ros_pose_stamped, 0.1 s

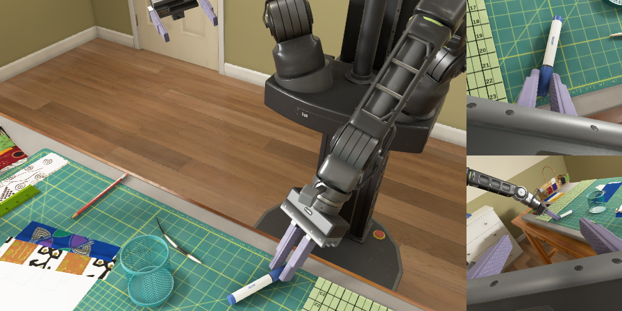R 336 -328 286, 55 80 -22, 79 -59 -18, 110. L 651 92 26, 46 -22 -86, -43 -90 0, 19. Camera 1122 276 683, -67 -41 -62, -53 85 0
right_pose: {position: {x: 0.3358, y: -0.3282, z: 0.2857}, orientation: {x: -0.721, y: -0.299, z: -0.525, w: 0.339}}
right_gripper: {position: 0.1100}
left_pose: {position: {x: 0.6513, y: 0.0924, z: 0.0256}, orientation: {x: 0.940, y: -0.214, z: 0.258, w: 0.056}}
left_gripper: {position: 0.0190}

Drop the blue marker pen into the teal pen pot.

right_pose: {position: {x: 0.3357, y: -0.3281, z: 0.2858}, orientation: {x: -0.721, y: -0.299, z: -0.525, w: 0.339}}
left_pose: {position: {x: 0.6539, y: 0.0890, z: 0.0467}, orientation: {x: 0.940, y: -0.214, z: 0.259, w: 0.056}}
left_gripper: {position: 0.0005}
